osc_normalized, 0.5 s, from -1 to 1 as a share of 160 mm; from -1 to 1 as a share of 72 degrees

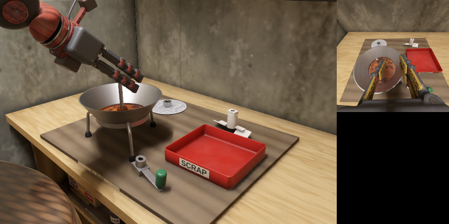R 520 39 205, 73 -25 -63, -32 -95 0, 44. Camera -39 -300 405, 84 35 -40, 38 -93 -2

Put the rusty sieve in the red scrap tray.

[0.004, 0.287, -0.151, -0.002, 0.014, 0.057, 0.34]
